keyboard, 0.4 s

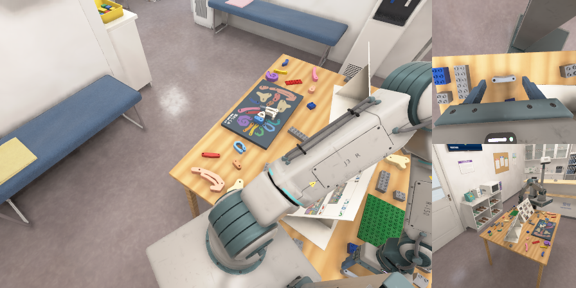R 427 730 48, -12 98 -18, -83 0 55, 80. Base. Head -32 54. Camera 793, 0 81 58, 100 0 0

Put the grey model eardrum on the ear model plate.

> f25 s2
